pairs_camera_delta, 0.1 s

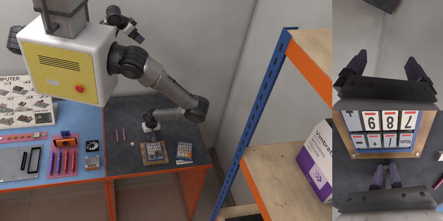R -89 149 1670, -7 71 70, -94 19 -29, 15. L -152 -394 1507, 56 36 75, -43 -65 63, 94. Base. Camera 1298, 7 -71 -70

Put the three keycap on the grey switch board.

R: position x=+0 y=-4 z=-3 grip=-5 | L: position x=+0 y=+0 z=+0 | base forward=+0 left=+0 turn_left=+0.0
